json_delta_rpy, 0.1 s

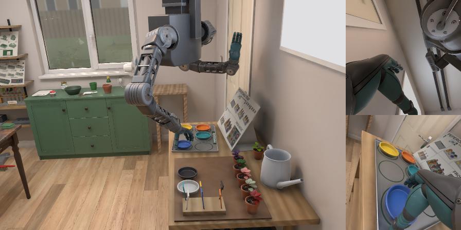R 69 -110 930, 2 8 -100, 9 99 8, 96, tips 15 -14 122, 21 107 123, 4 108 125, -13 108 121. L 235 227 1481, 34 -84 42, -1 -45 -89, 96, tips 15 12 123, 21 -106 124, 4 -106 125, -13 -107 122. Base. Camera 893 -1374 1688, -54 77 -36, 83 56 -4

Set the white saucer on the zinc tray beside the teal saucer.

{"right": {"position": {"x": 0.0, "y": 0.0, "z": 10.0}}}
